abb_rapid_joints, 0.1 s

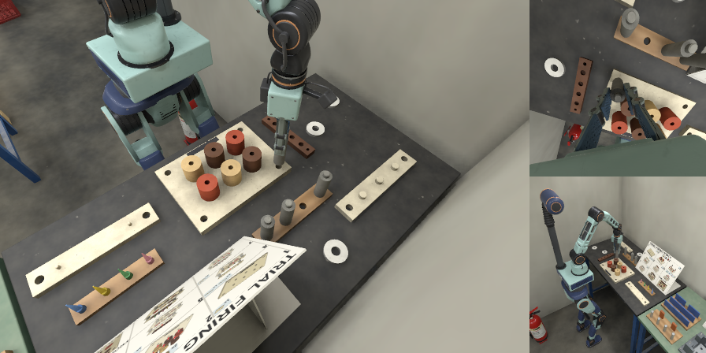R joints 6 27 20 110 -13 44 -13, 478 82 120, 1 0 -100, 56 -83 0, 28. Torso joints 405. Base. Camera 751 -252 628, -38 39 -84, 69 73 3
MoveAbsJ [6.2,27.0,20.2,110.5,-12.8,44.4,-13.2], vmax, fine, tool0;
g_MoveTo 28.5;
Set_torso [404.8];
Set_base [0.0,0.0,0.0];

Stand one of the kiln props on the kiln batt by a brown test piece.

MoveAbsJ [6.3,27.4,20.1,110.3,-12.9,44.2,-13.3], vmax, fine, tool0;
g_MoveTo 0.0;
Set_base [-0.2,-0.1,0.0];
